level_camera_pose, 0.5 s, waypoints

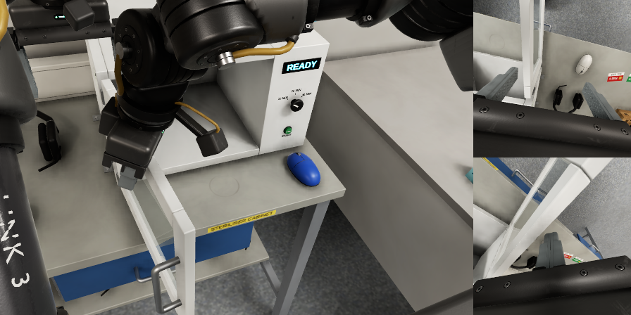R -114 384 357, -28 96 4, -15 0 -99, 0. L -204 319 480, 0 100 0, -93 0 -37, 110. Camera 1450, 5 68 73, 100 -8 0
R471596339472596504485500401000 L449580370500600500407500463110

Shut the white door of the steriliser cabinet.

R482599361474595514454500411004 L450580370500600500407500463110
